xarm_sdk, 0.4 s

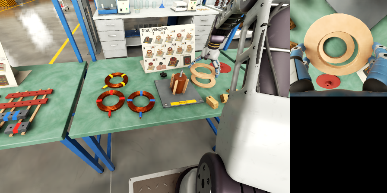R 870 -302 942, 0 0 -100, 72 69 0, 126, tips 19 -84 140, 18 85 140, -18 84 140, -18 -84 140. Base. Camera 295 176 1374, 68 -12 -72, -17 -99 0
arm.set_servo_cartesian([869.6, -301.5, 942.4, -179.7, 0.1, 133.6])
arm.set_gripper_position(850)
arm.move_thumb(19.2, -83.8, 140.2)
arm.move_index(18.4, 84.6, 139.7)
arm.move_middle(-18.4, 83.8, 140.2)
arm.move_ring(-18.4, -84.3, 139.9)
base.move(0.0, 0.0, 0.0)

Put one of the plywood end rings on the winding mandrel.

arm.set_servo_cartesian([841.2, -227.9, 1024.9, -179.6, 0.1, 121.2])
arm.move_thumb(18.3, -46.9, 149.0)
arm.move_index(18.4, 27.8, 148.9)
arm.move_middle(-18.4, 28.6, 149.0)
arm.move_ring(-18.4, -27.6, 148.5)
base.move(0.0, -0.2, 0.0)
